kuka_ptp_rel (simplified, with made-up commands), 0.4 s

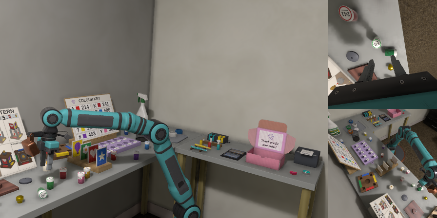R joints -79 21 62 2 90 -20, 214 806 1065, -1 11 -99, -99 -15 0, 46. Camera -1062 1256 1609, 73 -65 -19, -66 -75 7

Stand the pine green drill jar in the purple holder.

PTP_REL {A1 -2.12, A2 4.09, A3 -5.35, A4 -4.73, A5 10.00, A6 -11.59}
